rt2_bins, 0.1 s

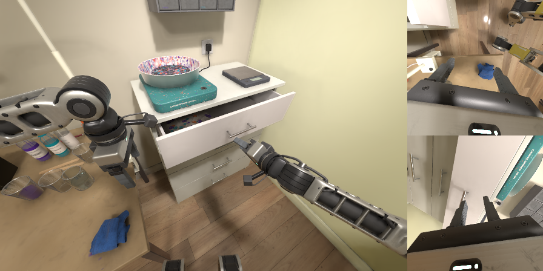R 456 -166 898, 88 35 -34, 5 63 77, 37. L 342 176 952, 0 -1 -100, -99 -16 0, 90. Base. Camera 122 -5 1275, 72 -5 -69, -7 -100 0

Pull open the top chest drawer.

0 147 120 119 139 143 98 169 128 128 128 128 128 128 47 128 128 128
